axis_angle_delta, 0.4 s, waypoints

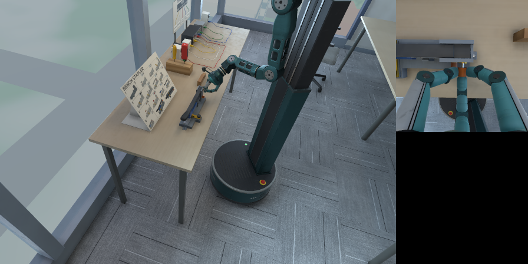R 336 -173 97, 35 -19 -92, -82 -54 -20, 7, tips 0 -15 152, 14 8 152, -4 3 147. Base. Camera 710 1037 1024, -19 -67 -72, -98 20 7

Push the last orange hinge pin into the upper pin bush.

position: 1.2 -0.8 0.1; rotation: -0.48 -0.88 -0.03 0.4; gripper: 0.0; thumb: 0.1 0.9 -0.4; index: -1.1 -1.0 -0.7; middle: 0.4 -0.2 -0.3
base: 0.0 0.0 0.0
